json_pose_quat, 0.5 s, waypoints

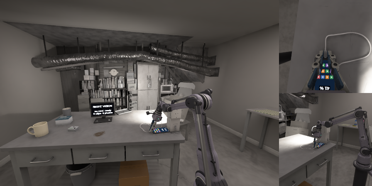R 397 -253 23, 26 26 -93, 71 -70 0, 11. Camera 54 404 465, 57 -80 -17, -82 -58 0
{"arm": {"position": [0.397, -0.253, 0.023], "rotation": [0.072, -0.907, -0.379, -0.172], "gripper": 0.011}}

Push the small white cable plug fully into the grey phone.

{"arm": {"position": [0.395, -0.255, 0.023], "rotation": [0.072, -0.907, -0.379, -0.171], "gripper": 0.000}}
